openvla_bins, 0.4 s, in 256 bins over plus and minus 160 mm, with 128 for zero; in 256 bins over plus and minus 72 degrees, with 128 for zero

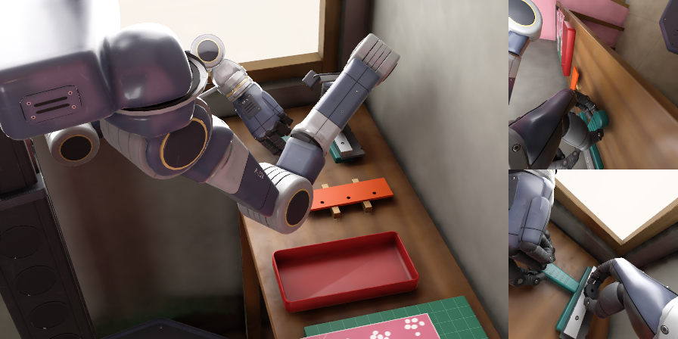R 165 -98 1302, 3 75 66, -26 -63 73, 24, tips 15 28 124, 24 67 125, 6 67 125, -10 42 56, -22 42 51. L 59 -58 1304, 61 38 70, -31 -70 64, 26, tips 16 -25 124, 24 -67 125, 6 -67 126, -10 -43 56, -22 -42 51. Base. Camera 1638, -3 -75 -66

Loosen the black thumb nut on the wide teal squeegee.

127 128 128 129 170 164 86 128 125 128 128 132 128 128 131 128 128 128 128 128 128 128 128 128 128 128 128 128 32 128 128 128 128 128 128 128 128 128 128 128 128 128 128 128 128 128 128
